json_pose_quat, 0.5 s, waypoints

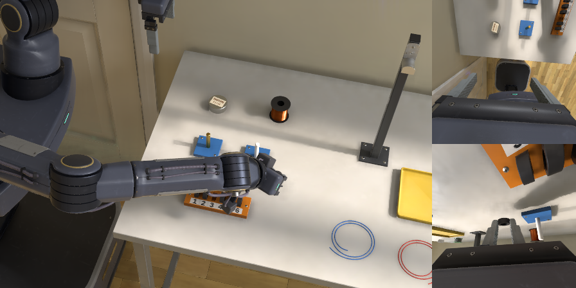R 727 -3 39, 34 59 -73, -90 44 -7, 24. L 420 150 282, 0 0 -100, 0 -100 0, 110. Camera 781 -871 1268, -14 59 -79, 97 24 1
{"right": {"position": [0.727, -0.003, 0.039], "rotation": [0.325, -0.504, 0.783, 0.166], "gripper": 0.024}, "left": {"position": [0.420, 0.150, 0.282], "rotation": [0.000, -1.000, 0.000, 0.001], "gripper": 0.110}}

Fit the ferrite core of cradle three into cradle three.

{"right": {"position": [0.694, -0.019, 0.067], "rotation": [0.271, -0.709, 0.650, 0.018], "gripper": 0.000}}
